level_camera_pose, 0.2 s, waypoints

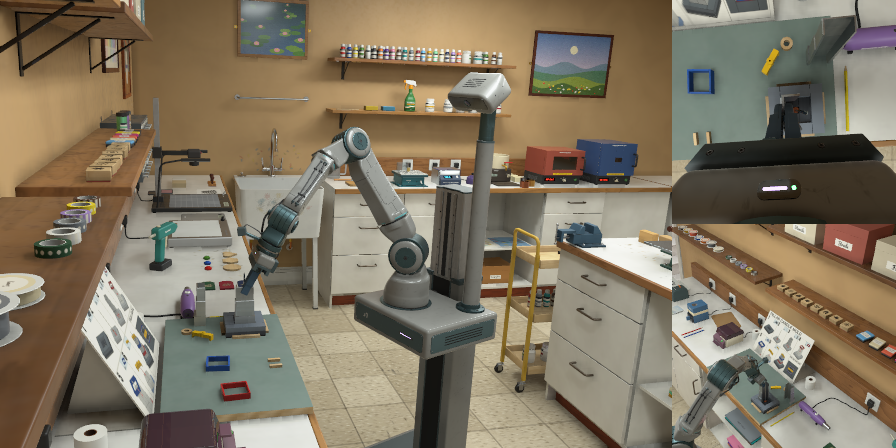R -230 591 1660, -45 89 -10, -24 -1 97, 3. Camera 737, 1 23 97, 100 -4 0
R442648665455589490476499597003

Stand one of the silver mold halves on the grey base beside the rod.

R443649665455589490476499597000
